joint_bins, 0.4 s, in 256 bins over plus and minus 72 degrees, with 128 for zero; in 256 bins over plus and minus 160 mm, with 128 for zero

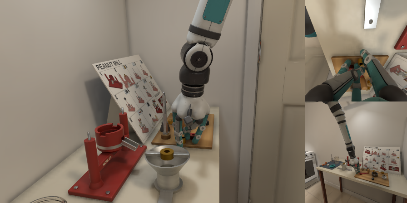R joints 33 52 107 -29 14 68, 482 -310 34, 6 -18 -98, 29 -94 19, 37, tips 0 26 130, 26 -4 155, 16 22 156, -14 23 156, -26 -2 155. Torso joints 791. Base. Camera 624 274 320, -7 -96 -27, -99 9 -6

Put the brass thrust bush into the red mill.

128 125 129 130 129 125 53 128 128 128 128 128 128 127 128 128 129 126 127 128 128 128 128 128 128 128
